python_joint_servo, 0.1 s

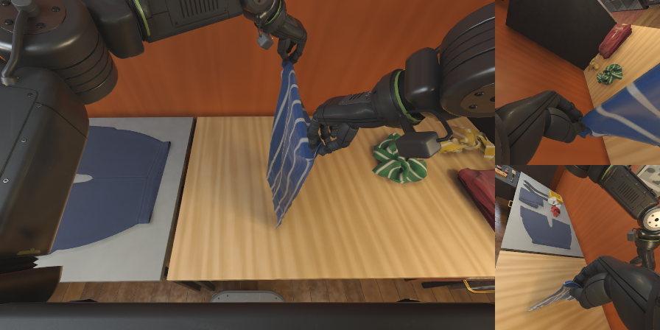R joints 118 66 -92 143 97 -65 35, 348 -128 1256, -3 0 -100, 69 72 -2, 0, tips 14 39 102, 18 50 106, 6 45 104, -11 42 102, -23 43 92. L joints 107 6 -101 60 111 -46 -26, 636 -100 1255, 30 0 -96, -28 96 -9, 0, tips 15 -39 102, 19 -49 106, 7 -43 104, -11 -40 102, -23 -42 92. Torso joints 864. Base. Head 0 54. Camera 127 -2 1523, 58 0 -82, 0 -100 0
right.servo_j([2.067, 1.160, -1.602, 2.489, 1.699, -1.131, 0.610])
right.gripper.move(0.000)
right.move_thumb(0.014, 0.039, 0.102)
right.move_index(0.018, 0.050, 0.106)
right.move_middle(0.006, 0.045, 0.104)
right.move_ring(-0.011, 0.042, 0.102)
right.move_little(-0.023, 0.043, 0.092)
left.servo_j([1.867, 0.104, -1.766, 1.053, 1.939, -0.795, -0.461])
left.gripper.move(0.000)
left.move_thumb(0.015, -0.039, 0.102)
left.move_index(0.019, -0.049, 0.106)
left.move_middle(0.007, -0.043, 0.104)
left.move_ring(-0.011, -0.040, 0.102)
left.move_little(-0.023, -0.042, 0.092)
torso.move(0.864)
base.move(0.000, 0.000, 0.000)
head.move(-0.001, 0.950)

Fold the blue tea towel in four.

right.servo_j([2.062, 1.147, -1.603, 2.505, 1.691, -1.124, 0.651])
right.move_thumb(0.019, 0.071, 0.078)
right.move_index(0.016, 0.024, 0.092)
right.move_middle(0.004, 0.036, 0.099)
left.servo_j([1.834, 0.039, -1.723, 0.963, 1.965, -0.844, -0.570])
left.move_thumb(0.020, -0.073, 0.077)
left.move_index(0.016, -0.023, 0.093)
left.move_middle(0.004, -0.034, 0.099)
head.move(-0.002, 0.949)
